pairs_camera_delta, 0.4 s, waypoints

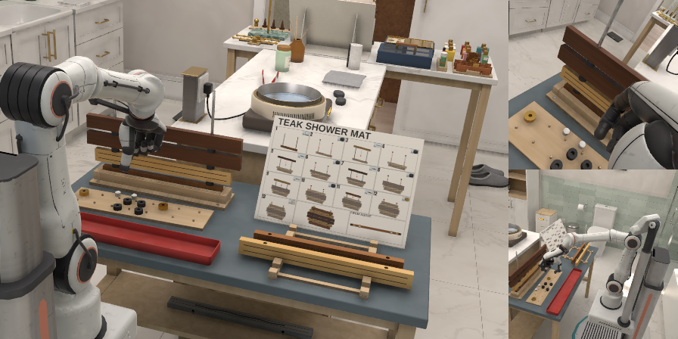R -341 -11 1692, -24 89 38, 2 -38 92, 30, tips 22 30 160, 24 99 157, 8 62 105, -14 57 94, -30 55 85. Base. Camera 856, 7 -91 -41

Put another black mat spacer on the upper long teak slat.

position x=-32 y=+81 z=+26 rotation rx=+1.4 ry=-14.7 rz=+3.0 grip=-11 thumb thumb_x=+1 thumb_y=+9 thumb_z=-6 index index_x=+1 index_y=-11 index_z=-4 middle middle_x=+0 middle_y=+0 middle_z=-2 ring ring_x=+0 ring_y=+0 ring_z=-2 little little_x=+0 little_y=+1 little_z=-2 | base forward=+0 left=+0 turn_left=+0.0
